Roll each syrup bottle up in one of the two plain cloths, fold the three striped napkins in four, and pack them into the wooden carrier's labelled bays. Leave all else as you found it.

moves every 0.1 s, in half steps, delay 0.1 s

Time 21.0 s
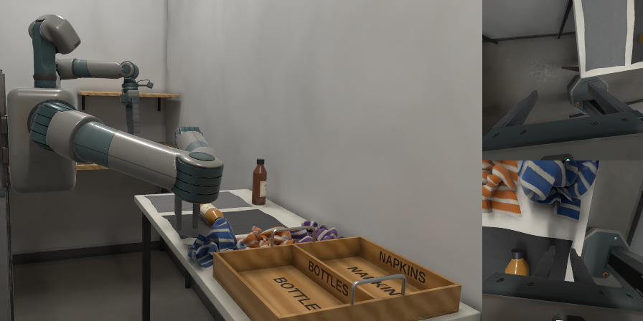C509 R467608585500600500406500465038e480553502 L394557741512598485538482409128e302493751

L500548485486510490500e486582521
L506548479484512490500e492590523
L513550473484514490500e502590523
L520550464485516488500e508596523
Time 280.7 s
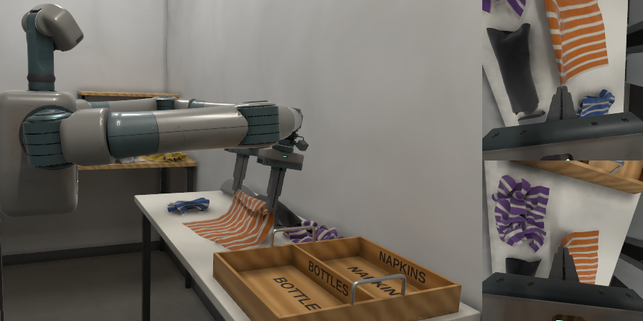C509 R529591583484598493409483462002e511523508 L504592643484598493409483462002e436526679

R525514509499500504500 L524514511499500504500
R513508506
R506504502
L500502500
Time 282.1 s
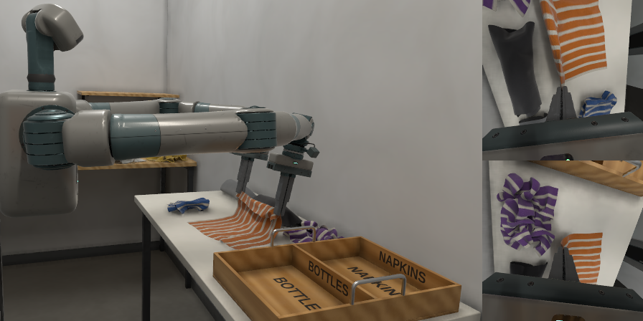C509 R535596585481598492410479461002e510527514 L505593642481598492411480460002e438527677

R498514491500494500500 L455494465e483494518
R496512491500494500500 L455498467499494502500e483490516
R492512490500494500500 L455502467e483496516
R489512489500494500500 L454508469500494500500
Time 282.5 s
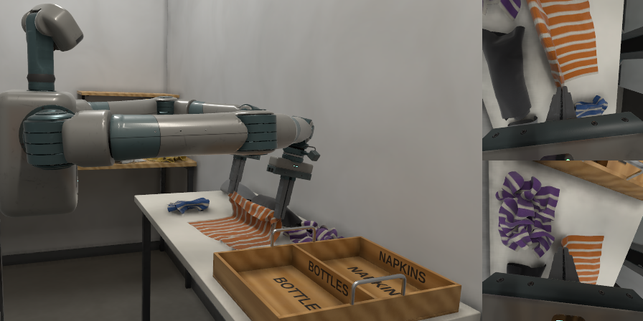C509 R534598583481598491412479458002e510528513 L498593636481598492412480457002e434526680

R483510487501494498500 L452510469
R477508484 L452514469501494498500
R475508483501496498500 L454516469
R475510483501494498500 L456518470500494500500
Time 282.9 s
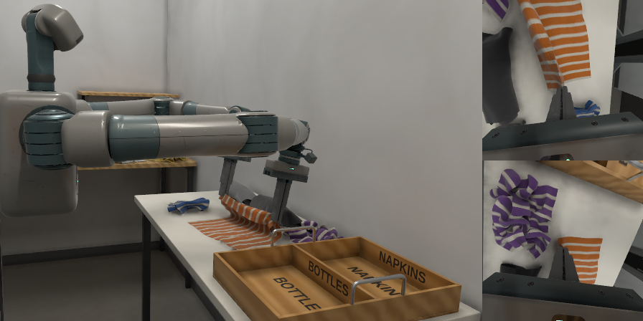C509 R532599581482598491413480455002e511528510 L491594632483598491413481455002e432527683

R474512483 L456520470501496498500
R472512480502494499500 L458522472501496498500
R468512479503494497500 L458524472501496496500
R469514477 L458526472501496496500e489504510
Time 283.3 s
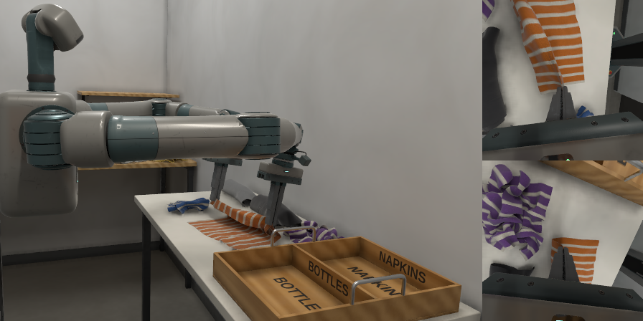C509 R527601578484598491414482452002e511529503 L483598626485598491414482452002e428529686

R466514479503496497500e502498468 L460526473503496497500e492504506
R468514479503496497500 L463526476503496497500
R472512482503496497500 L468524479
R475510483501496498500 L475520483501498498500
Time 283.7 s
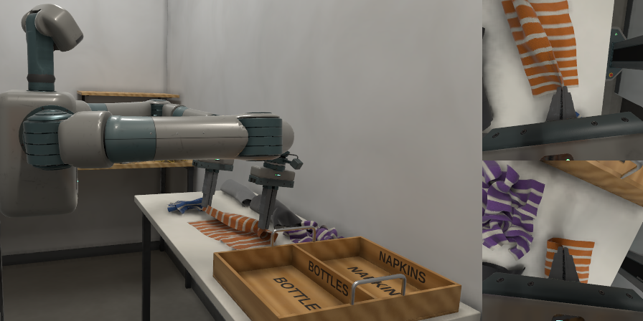C509 R522604574487599493415485449002e512528497 L477602622487599493415485450002e427530687

R482508489 L483514487
hold
hold
hold
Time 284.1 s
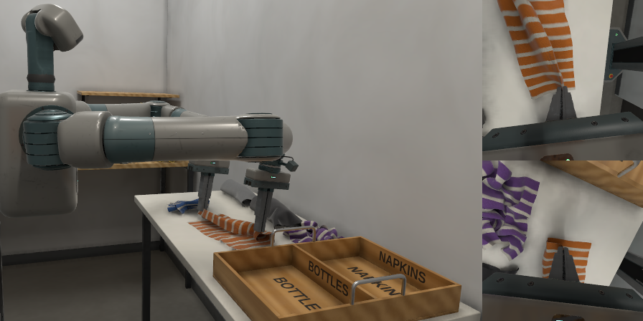C509 R520605573487599492416485449002e512529496 L475604620487599493415485449002e427531687

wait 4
L499502498
hold
hold
hold
R493492496501500498500 L496498499
R486482492 L494494498
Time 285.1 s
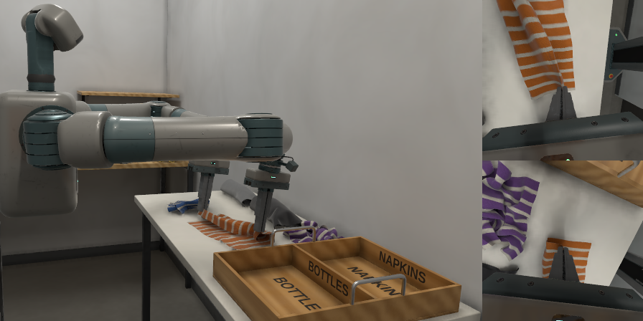C509 R520605573487599492416485449002e512529496 L475604620487599493415485450002e427531687

R478472488 L490488497501500498500
R473468485 L489486495
R467468483 L487486494
R466470481500498500500 L485490494
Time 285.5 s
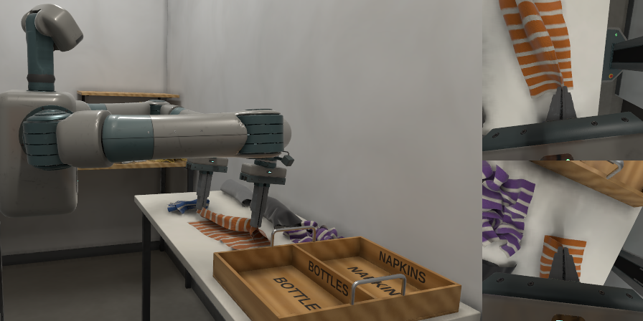C509 R516600571488599493415486449002e512526493 L474602619488599493415486450002e426530688

R464478480 L483492493
R464486478 L481496493
R464494478502500499500 L480500491502500499500
R462500478 L478504490503500497500
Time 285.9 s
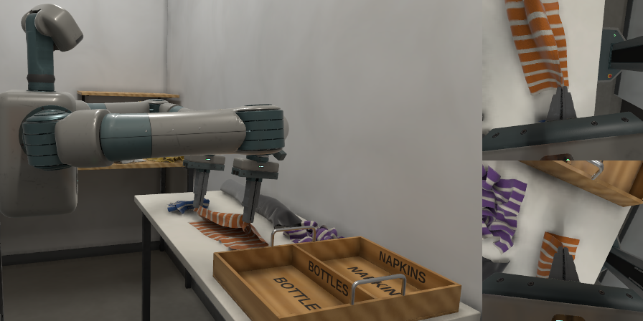C509 R510596568489599493416487448002e511524489 L472601618488599493415486450002e425530688

R461504475503500497500 L478506488
R461506477 L478506488501500496500
R466506479501500496500 L480508489501500496500
R474504483 L484506492
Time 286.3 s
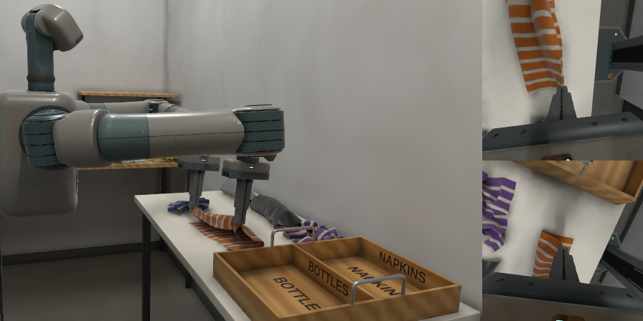C509 R504597564491599494415489448002e511524484 L468602617490599494414489450002e425530689

L489504493
hold
R497502497
L498502499
hold
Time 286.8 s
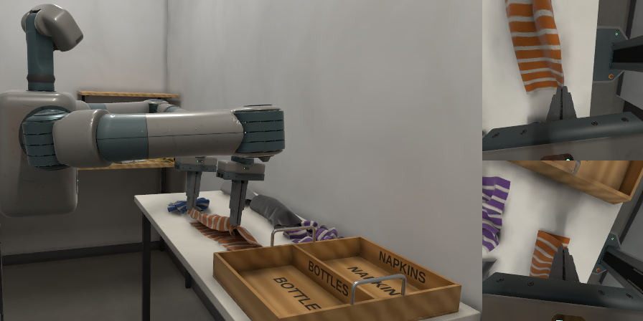C509 R502597562491599494415490448002e511524481 L467602615491599495414490450002e425530689

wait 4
R509500506 L509498506
R519502513 L521494514
R531504523502502499500e502496517 L536490522502500499500
R537506526 L547490527
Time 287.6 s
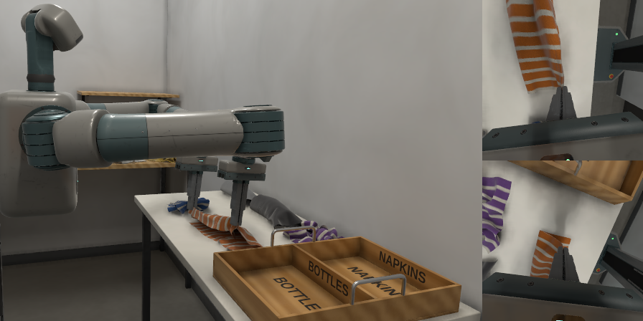C509 R504597563491599494415490448002e511524483 L469602617491599495414490450002e425530689

R542508530503504497500 L550490530503502497500e505488495
R544510530 L551492532e505490495
R544512528501504496500 L551496532503502497500e508496494
R542514528503504495500 L550502530503502497500e508498494
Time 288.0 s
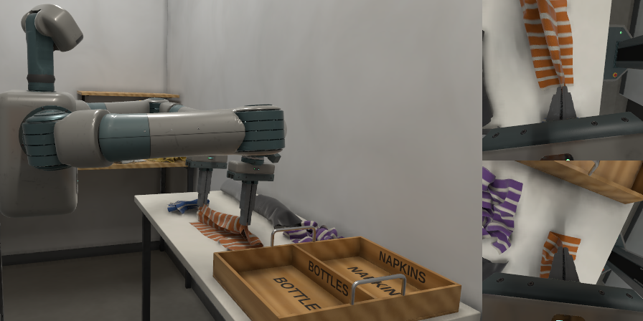C509 R511599569492600496414491450002e511524488 L477600622492600496414491450002e426528688

R540520527504504493500 L548512529504502493500
R540526527504504491500 L550522530504504491500
R538530527504504491500 L548528531504504491500
R535532524504504491500 L544530530504504491500
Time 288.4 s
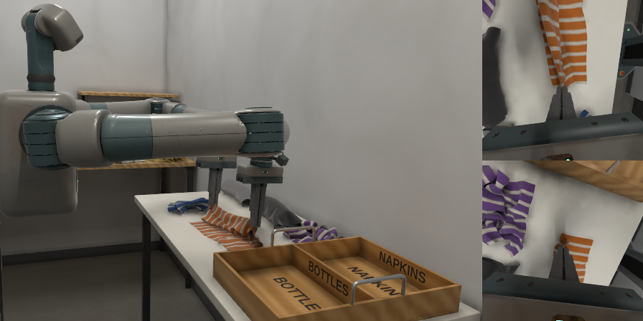C509 R518602573496600498413495452002e512526492 L486602628495600498413495452002e427529687

R530528520504504491500 L537528524504502491500
R523522514 L528524518504502493500
R514514510 L516516510503502495500
R505508503502500499500
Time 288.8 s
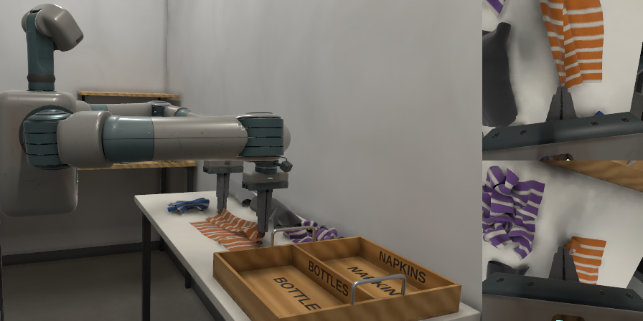C509 R523606577499600500412499453002e512528493 L492606631499600500412499453002e428531686

hold
hold
hold
hold
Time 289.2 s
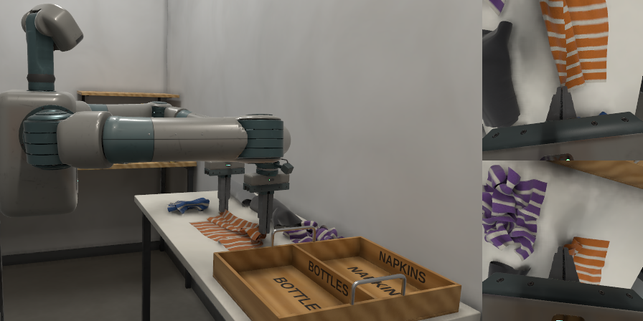C509 R524607577500600501412500453002e512529493 L493607632500600501411501454002e428532686

R498498499500500500517 L498498499498500499517
R496494499498502499529 L496496499498500499530
R497490497 L497492497
R495486497498500499504 L495486497499500502503
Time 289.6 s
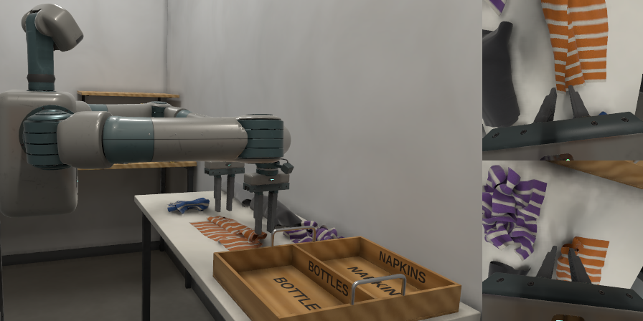C509 R524606577500600500411500454031e512528494 L493607632500600500411500454032e428532687

R493480496 L495480497
R491474494500500500504 L493474496500500500504
R491468494 L491468496
R491466494500500500503 L491466494500500500503
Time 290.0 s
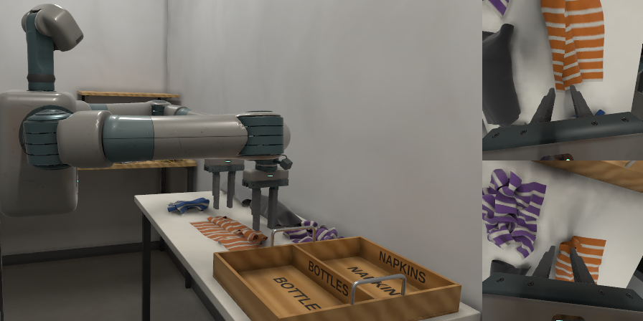C509 R523603576500600500411500454039e512526493 L492603632500600500411500454039e427530687

R493468494 L493468494
R495476495 L493474494
R497486497
hold
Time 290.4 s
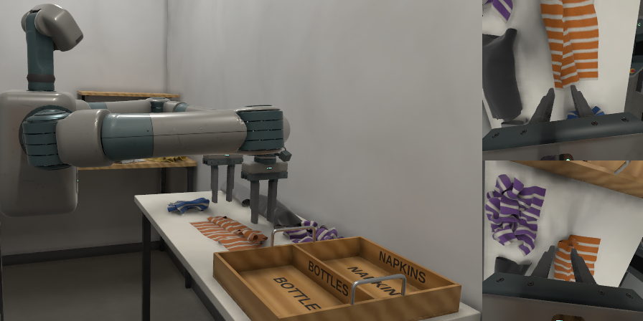C509 R522598576500600500411500454042e512524492 L491598631500600500411500454042e427527687

L498498499
hold
R499500498
hold
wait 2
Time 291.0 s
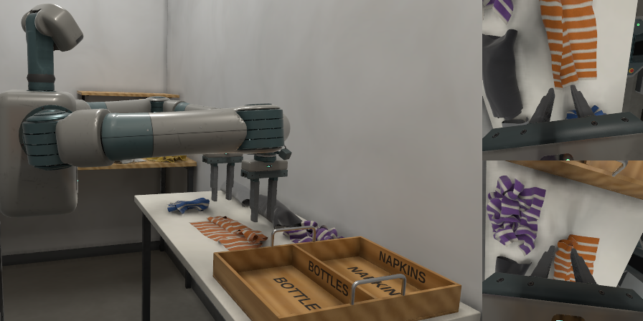C509 R522597575500600499411500454042e512524492 L491597631500600500411500454042e427527687

R499500498
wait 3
R491502494 L491502494
R485504488501500498500 L485504488501502498500
R477506479 L475506483501504498500e498496501
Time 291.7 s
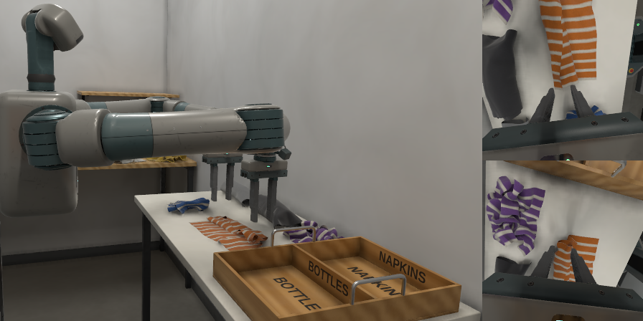C509 R521597574500600500411500454042e511524491 L490597630500600500411500454042e427527687

R471506476502498499500 L472508480501506498500
R468508473 L467508477501506498500
R464512470 L465510474501506498500
R463514469 L463512474501506498500
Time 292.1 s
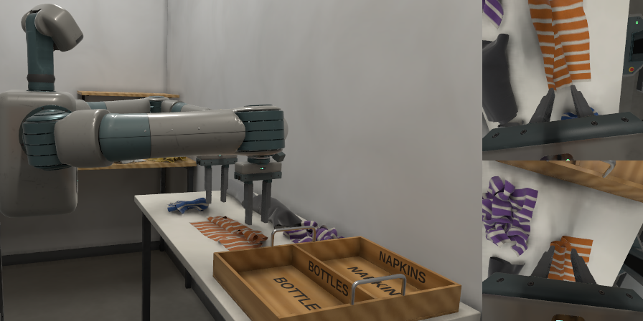C509 R516599570501600501412501453042e511524485 L485599626501600500410501457042e426527688

R463516469500498500500 L462516473501506498497
R464516470 L463518474
R466518472 L465520474
R467524475e497504479 L467524477500502500500
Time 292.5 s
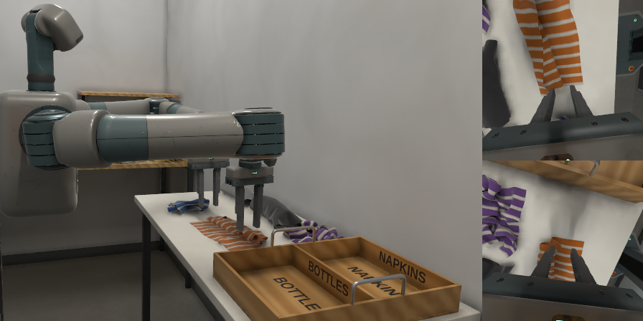C509 R511601566501600501412501452042e511525481 L480601622502600501409502459039e426528688

R469530477e498506485 L469528477
R474534483e499516487 L474534483
R479538484e500524492 L479538486
R486540490e500524492 L488540491
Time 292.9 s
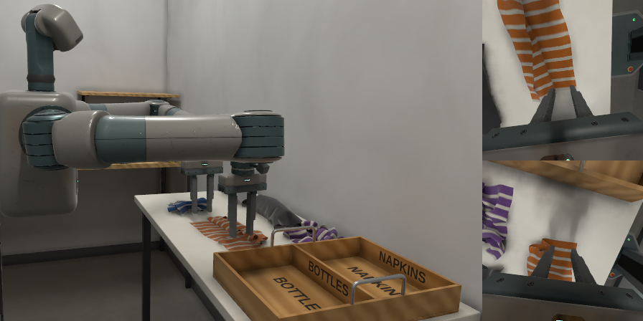C509 R506606562501600501412501452042e511526478 L475606619502600501408502460039e426530688

R493538496 L493538494e505520497
R496534499 L497534497e504516499
R498524499 L498524499
R498518499 L498518499
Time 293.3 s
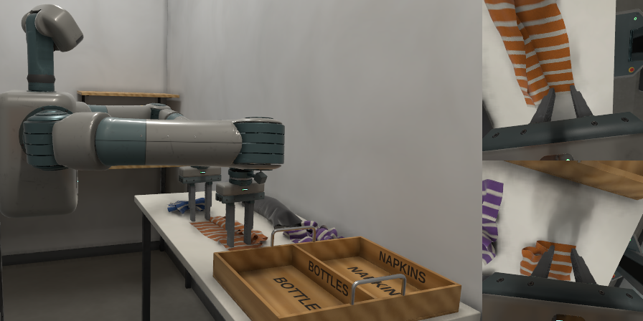C509 R505612561501600501412501452042e511530477 L474612618502600501408502460039e426534688

hold
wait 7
R500502500 L498502499
R500504500 L498506499
R498506499 L498508499
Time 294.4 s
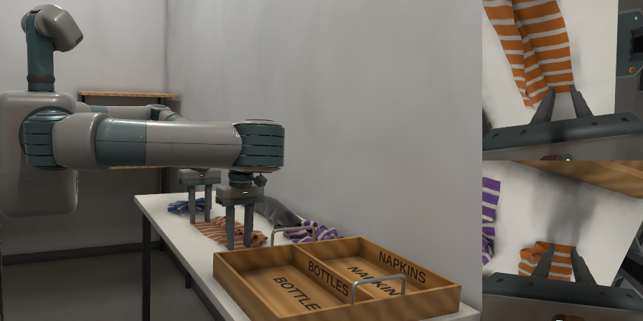C509 R506613561501600501412501452042e511531478 L474613618502600501408502460039e426535688

R498506499 L498510499
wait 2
R500508500501500498495
R501508502 L498508499
R503506503501500498496 L500508500500500500495
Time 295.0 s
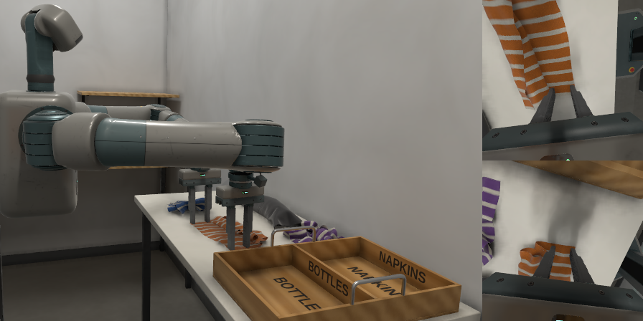C509 R505613561501600501412501452037e511531478 L474613618502600500408502460039e426535688

R505506503 L501508502
R506506502500500500496 L503508503500500500492
R506506502 L505508503
R506506502500500500496 L505508503501500498496
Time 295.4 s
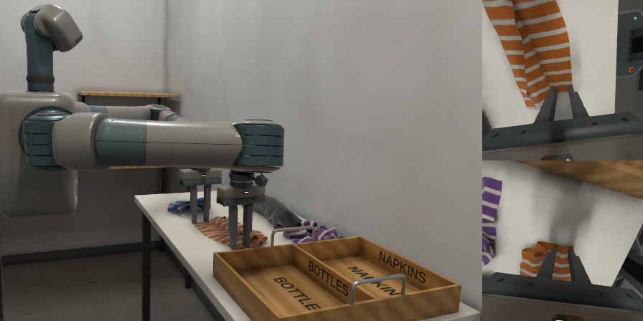C509 R506613562501600500412501452029e511531478 L474613618501600500408501460030e426535688

R505508503 L505508503
R503506503501500498495 L505508503501500498496
R504506501 L505506503
R506508502501500498496 L505506503500500500495
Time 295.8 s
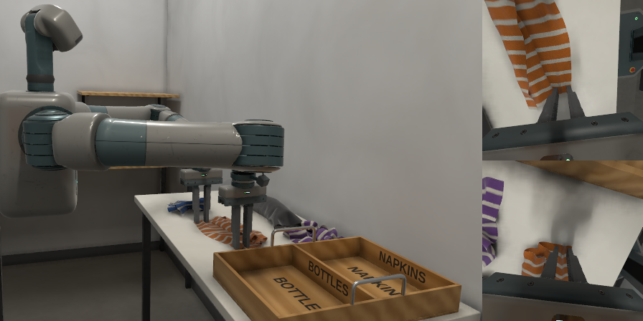C509 R507613562501600500412501452021e511531479 L475613619502600500408502460022e426535688

R506506502 L505508503
R506506502500500500496 L505508503500500500496
R506508502 L505506503
R505508503500500500494 L507508504500500500494
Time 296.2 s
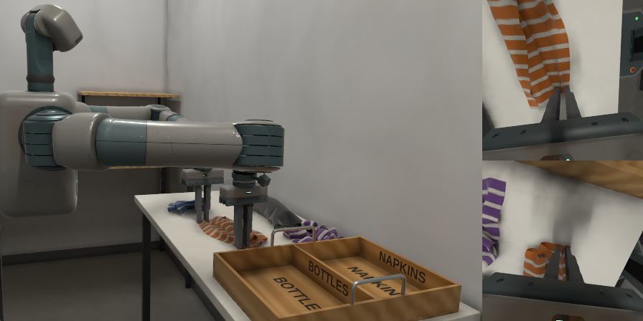C509 R508613563501600500412501452013e511531479 L477613619502600500408502460013e427535688

R507508504501500498494 L509508504500500500494
R507506504501500498495 L509508504500500500495
hold
R502508501
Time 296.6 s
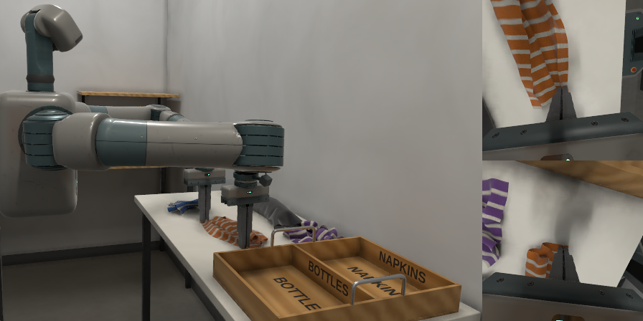C509 R509613563501600501412501452002e511531480 L478613620502600500408502460002e427535687

hold
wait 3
R496488499501502498500 L498488499502500499500
R492468498 L498468501
R488442497503504497500 L496442501503498497500
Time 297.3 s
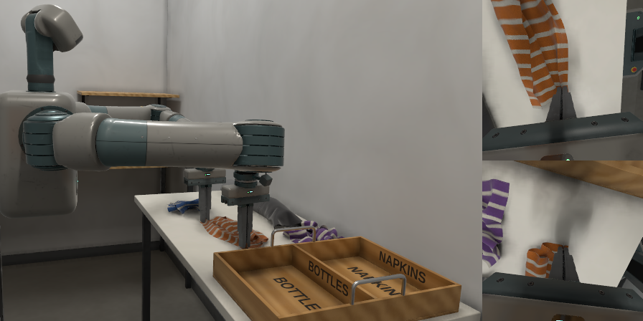C509 R509613564502600501412502453002e511531480 L478613620502600501408502460002e427535687

R483426493503506495500 L492426500502498494500
R479418492503506495500 L492416500502498494500
R477416492502506494500 L492416500503498495500
R475416491502506494500e492444490 L489416501503498495500e489442503
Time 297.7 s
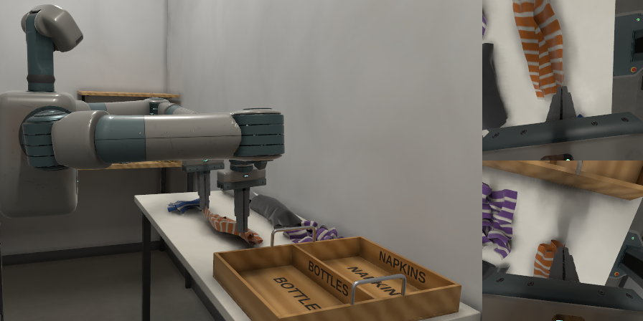C509 R506598562505600503411506456002e510523477 L477598620506600502409506459002e425526688

R473416493502506492500e491442494 L487416501503500495500
R469416492504506493500e489442489 L482416499503502495500
R467416493504506493500 L480416499504504493500
R465416493504506493500 L476416496504504493500
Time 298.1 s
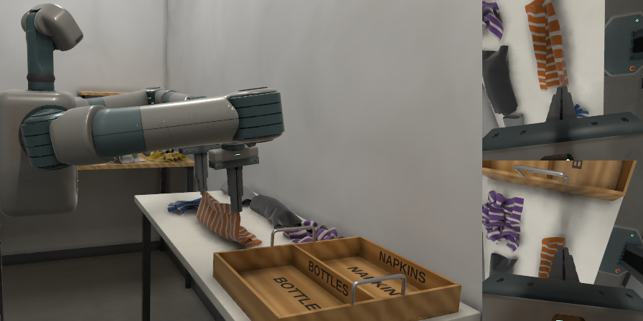C509 R502585561509599504409510459002e509516475 L475585620509600504409510459002e424519689

R463416492502504492500 L474416495504504493500
R461418490502504494500 L470418494504502493500
R461420490502504494500 L469420494503502495500
R457422489503502495500 L465422493502502494500
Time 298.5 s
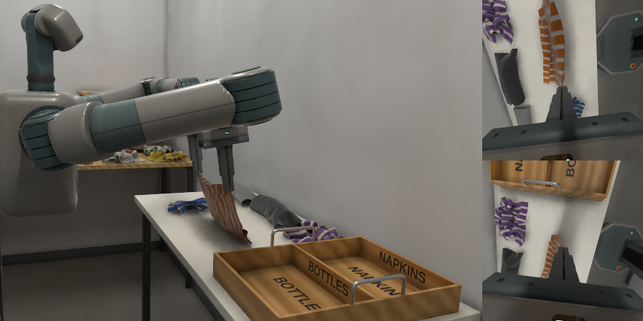C509 R496569560514599506409515462002e506504474 L470569619514599506409515462002e420508689

R456422488e481446495 L461422490502500494500
R452422487501500496500e478442496 L455422490502500494500
R452422487501500496500e476440496 L452424487
R451428489501500496500 L452428487503500497500
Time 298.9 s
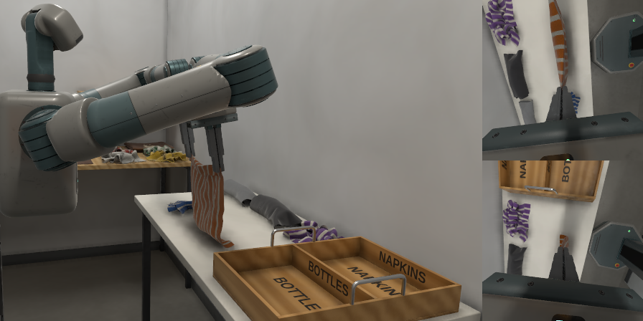C509 R488556558517598507409518462002e502495472 L464556618517598507409519462002e415499689

R456436488501500496500 L454434488e475446493
R463448490 L461448490
R471460492501500498500 L469460492501500498500
R482476497 L481478495
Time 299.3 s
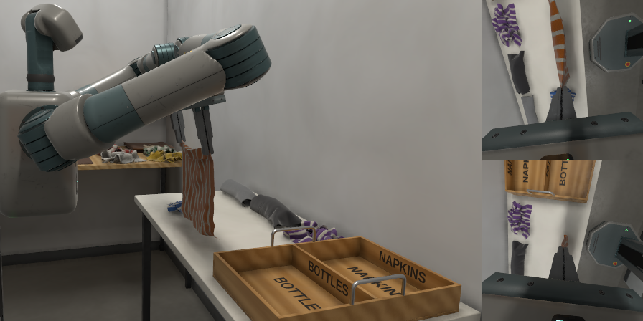C509 R482546556518598508410520462002e500489472 L457546616518598508410520462002e412492688

hold
R496498499
hold
hold
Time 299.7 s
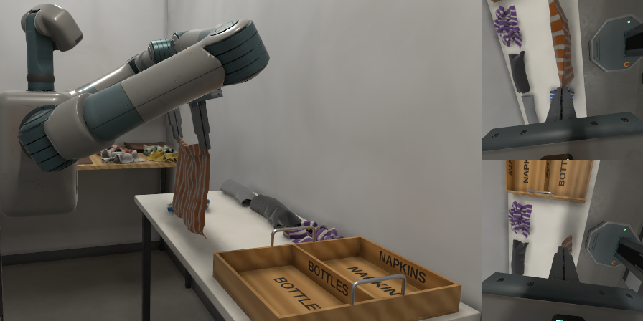C509 R481544556518598508410520462002e498486472 L456544616519598508410521462002e411490687

hold
hold
hold
hold
